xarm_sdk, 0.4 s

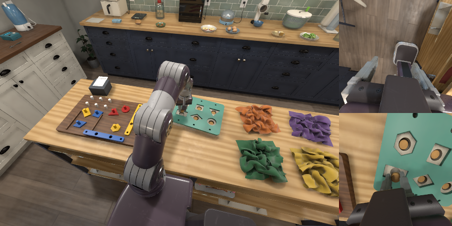R -7 -655 72, 2 -7 -100, -95 -32 0, 25. L 316 231 187, 0 0 -100, 0 -100 0, 94. Base. Head -78 51. Camera -45 -76 752, 13 -61 -78, -98 -21 0
right.set_servo_cartesian([-6.6, -654.8, 72.3, 179.7, -4.2, -71.6])
right.set_gripper_position(229)
left.set_servo_cartesian([315.8, 231.1, 186.7, 180.0, 0.1, 0.0])
left.set_gripper_position(850)
base.move(0.0, 0.0, 0.0)
head.move(-78.1, 51.3)

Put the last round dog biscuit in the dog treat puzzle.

right.set_servo_cartesian([-4.7, -655.4, 71.1, 179.7, -4.1, -71.5])
right.set_gripper_position(201)
left.set_servo_cartesian([315.9, 230.7, 186.8, 180.0, 0.1, 0.0])
base.move(0.3, 0.0, 0.0)
